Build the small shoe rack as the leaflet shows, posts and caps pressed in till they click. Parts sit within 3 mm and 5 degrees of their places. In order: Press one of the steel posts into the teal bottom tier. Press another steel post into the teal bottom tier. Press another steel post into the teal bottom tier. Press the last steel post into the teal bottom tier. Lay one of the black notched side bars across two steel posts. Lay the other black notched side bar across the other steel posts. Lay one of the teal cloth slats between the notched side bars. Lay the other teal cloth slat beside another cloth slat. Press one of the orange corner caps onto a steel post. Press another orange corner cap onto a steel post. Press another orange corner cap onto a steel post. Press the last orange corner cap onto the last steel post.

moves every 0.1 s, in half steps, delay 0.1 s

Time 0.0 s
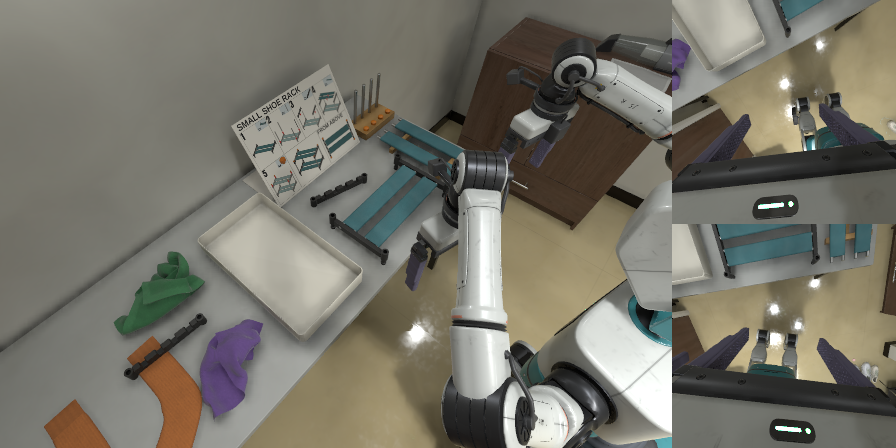C554 R592654394500600500585500552128e656618369 L543662339500600500585500552128e537622270

hold
R500496500 L500496500
R500488500e500488500 L500488500e500488500
R500476500e503472500 L500474500e499472498
R500462500e501460502 L500464500e500462500
R500454500e497460500 L500454500e501458502
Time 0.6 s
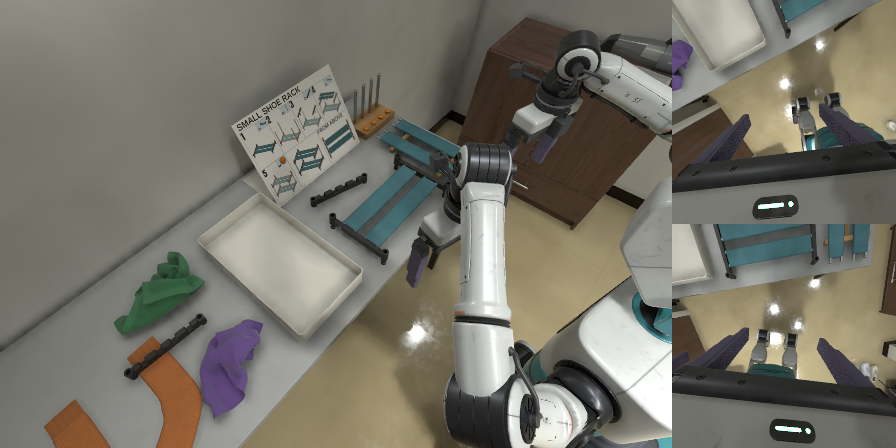C554 R592650394500600500585500552128e656615369 L543657339500600500585500552128e537619270

R500450500e492462499 L500448500e503456503
R500452500e493462498 L500452500e503456503
R500456500e497460500 L500458500e501458502
R500458500e500460500 L500460500e500460500
R500464500e503458500 L500464500e499460498
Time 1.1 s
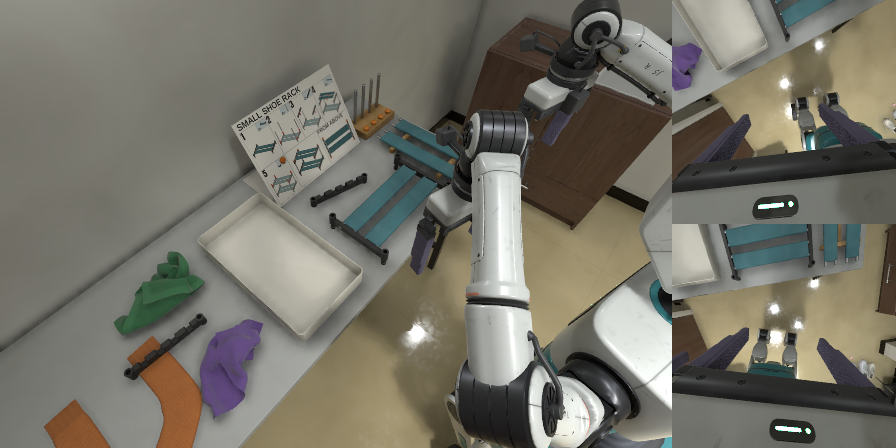C554 R592637394500600500585500552128e654605369 L543644339500600500585500552128e538607270

R500464500e503458500 L500464500e499460498
R500458500e498460501 L500458500e500460500
R500458500e498460501 L500458500e500460500
R500460500e500460500 L500460500e500460500
R500460500e500460500 L500460500e500460500
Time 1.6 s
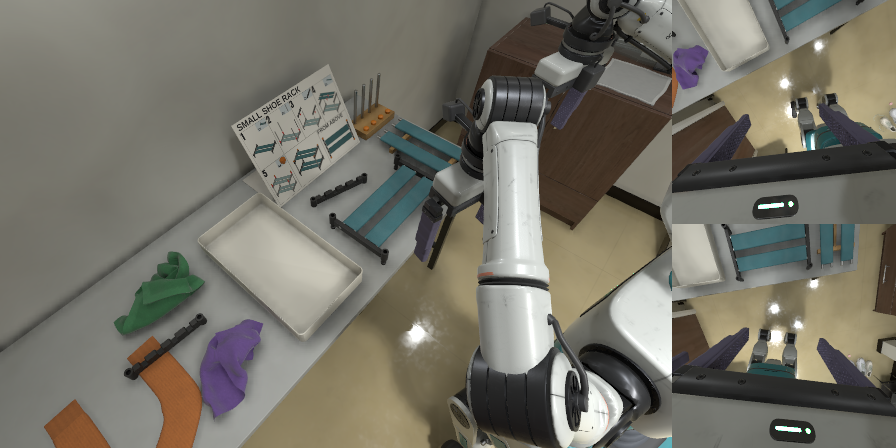C554 R592626394500600500585500552128e655593369 L543633339500600500585500552128e538596270

R500460500e500460500 L500460500e500460500
R500462500e502458499 L500464500e499460498
R500468500e506456501 L500468500e497462497
R500476500e510458502 L500476500e495468497
R500488500e507476502 L500488500e497482497
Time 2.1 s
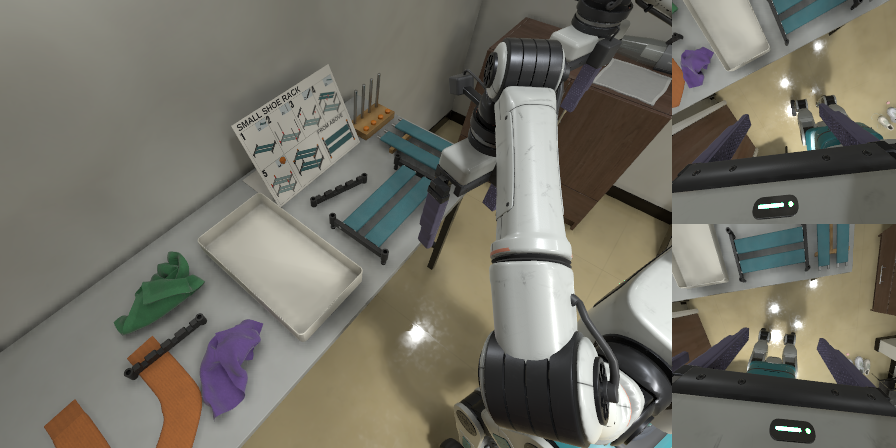C554 R592616394500600500585500552128e655582369 L543623339500600500585500552128e538585270

hold
hold
hold
hold
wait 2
L495498497500498500500
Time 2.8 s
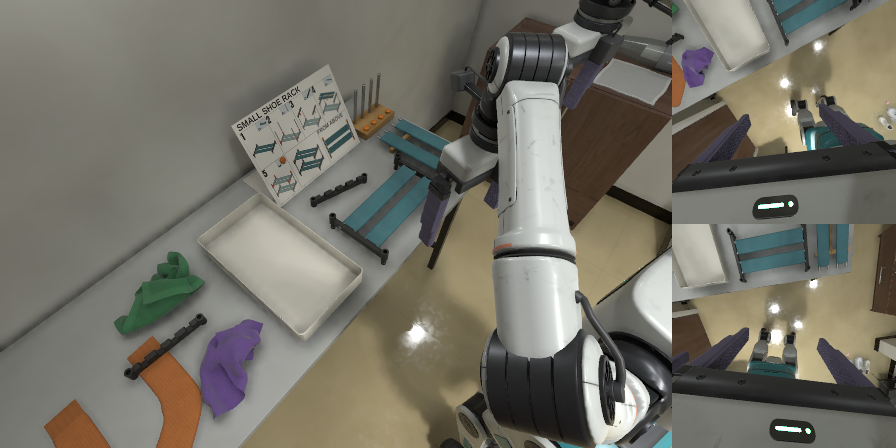C554 R592615394500600500585500552128e656579369 L543622339500600500585500552128e537582270

L489496493503494500500
L483496488504490502500
L477496482504488502500
L474496478507484502500e502504467
L468494474507480502500e504506461
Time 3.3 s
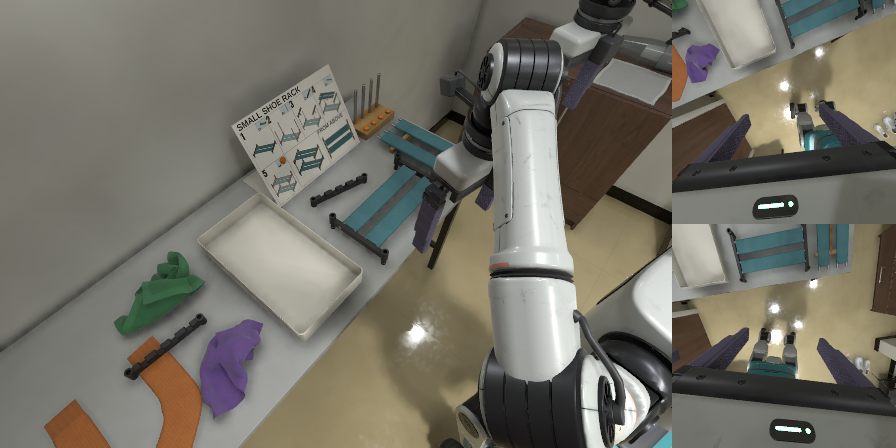C554 R592615394500600500585500552128e656579369 L539621336499600503581499559128e537584266

L464494470507478502500e502510459
L459498466510476502500e498516454
L455500462511474501500e498522447
L454502458512472498500e498526447
L456506456512470498500e496530446
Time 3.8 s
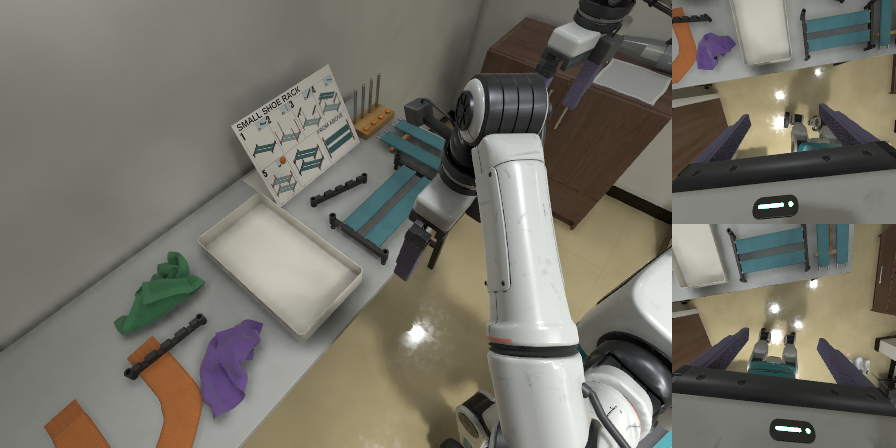C554 R592615394500600500585500552128e656579369 L528621327496599512565493576128e537588254

L456512456513468497500e496536446
L457516455513470494500e495542447
L458522456512470493500e492548450
L461530462514470491500e490554454
L464536470514474491500e488560461
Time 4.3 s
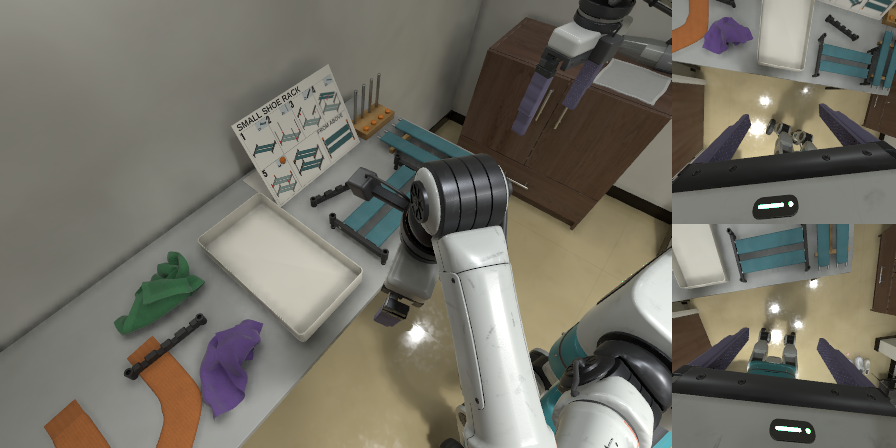C554 R592615394500600500585500552128e656578369 L516625315497597524539479589128e535599239

L468542477512476490500e486562467
L473548486513480487500e484564474
L476552496511484488500e480566483
L482554507508488488500e478566492
L488556517508492488500e475562505
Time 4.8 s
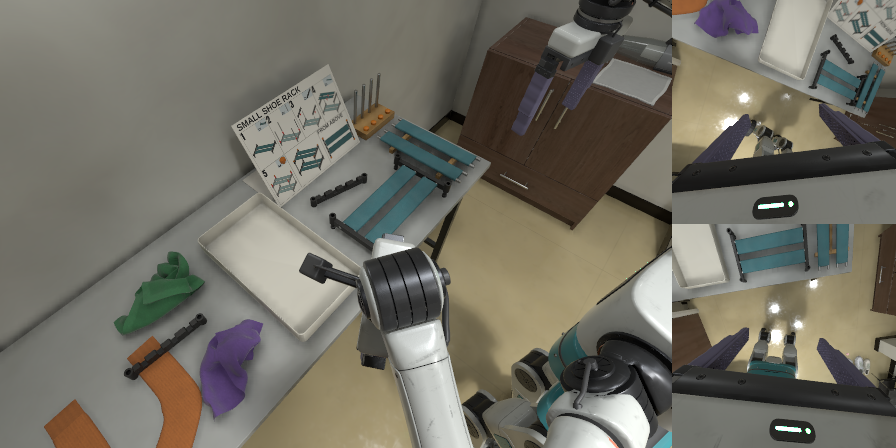C554 R592615394500600500585500552128e656579369 L508638311502593536518464591128e530618230

L492558528505498491500e475562511
L498556538505502493500e473556520
L506552547503504495500e472550526
L512546555502508496500e468542537
L520540561500512500500e469536547
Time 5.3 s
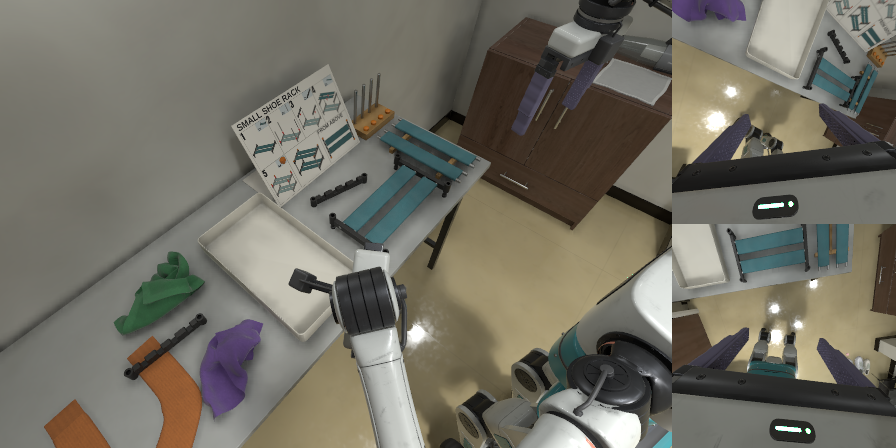C554 R592615394500600500585500552128e656579369 L508653321509591541515458589128e523634234

L524534566500514503500e470530551
Re497502500 L528528568499514506500e474518553
L531520565499514511500e478508555
Re498504501 L536512571499518514500e474496563
L535510567497516515500e482486559
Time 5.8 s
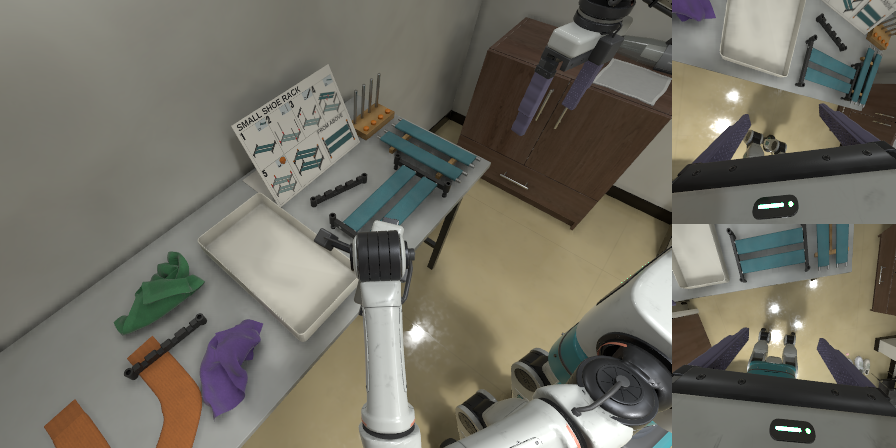C554 R592615394500600500585500552128e656579369 L515661339510592539530460587128e515641248

L531506555497514518500e487480553
L528502549497514521500e490472550
L526498546497514521500e493466545
L522496542498512523500e497462544
L518496534498510523500e500464537
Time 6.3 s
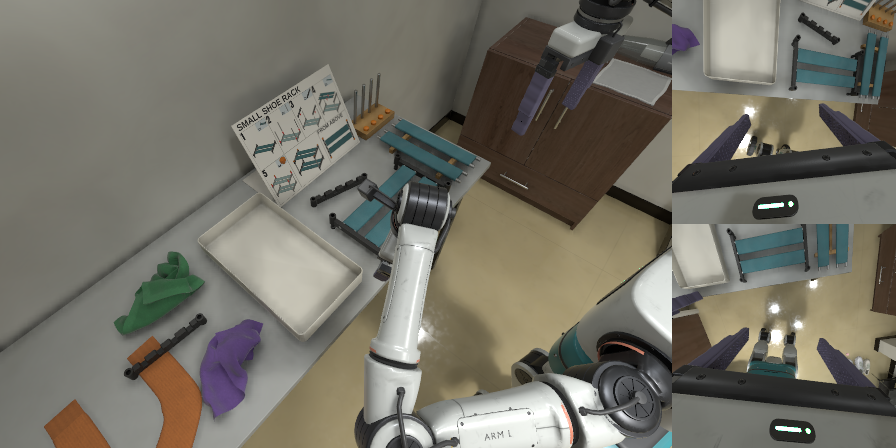C554 R592615394500600500585500552128e656579369 L523662354497594535548471583128e511634264

R500500500 L514494530498510523500e503462534
L511492525496508524500e504460530
L505490519496506524500e508458525
L503490516497504521500e508460519
L500490513498504520500e508466516
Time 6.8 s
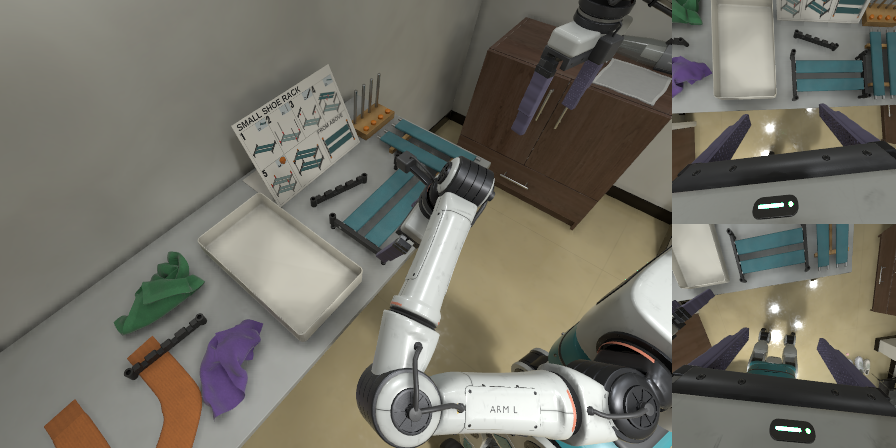C554 R592615394500600500586500552128e656579369 L526660361478592532559486579128e512623273

L499490511498504517500e510466512
L496490508498502517500e511468509
L495490507499502514500e509474508
L495492504499502511500e508480506
L495492504499500508500e505484503
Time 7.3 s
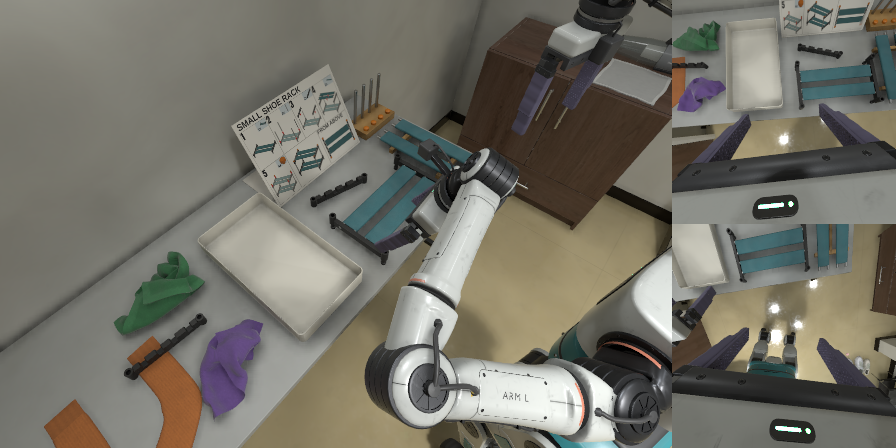C554 R592615394500600500585500552128e656579369 L525657364465588532563497578128e515614277

L498496501499500506500e505488503
L498498501501500504500
L500498500500500503500
hold
L500500500
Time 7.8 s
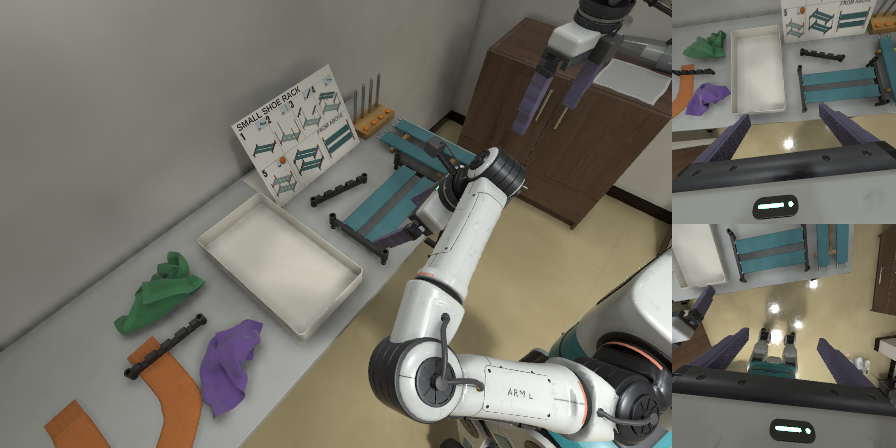C554 R592615394500600500585500552128e656579369 L525656364461586531563500578128e516611278

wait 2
B505500502
B515500505
B527500510
B538501514
B547501518
